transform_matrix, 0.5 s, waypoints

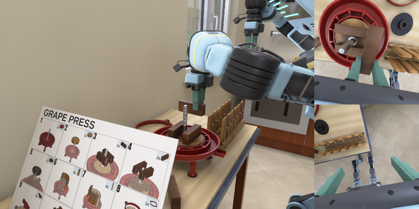R 412 -130 1175, 0 0 -100, 0 -100 0, 110. L 471 290 1005, 0 1 -100, -7 -100 -1, 25. Base. Camera 149 1008 1264, 55 -78 -31, -82 -57 -1
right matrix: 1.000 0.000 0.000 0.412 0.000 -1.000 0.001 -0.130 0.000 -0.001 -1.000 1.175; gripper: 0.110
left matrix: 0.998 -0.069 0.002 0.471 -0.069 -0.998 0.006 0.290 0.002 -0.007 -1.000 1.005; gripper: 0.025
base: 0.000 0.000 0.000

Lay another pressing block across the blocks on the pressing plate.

right matrix: 1.000 0.000 0.000 0.412 0.000 -1.000 0.000 -0.130 0.000 0.000 -1.000 1.175
left matrix: 1.000 0.004 -0.002 0.470 0.004 -1.000 0.001 0.309 -0.002 -0.001 -1.000 0.984; gripper: 0.001
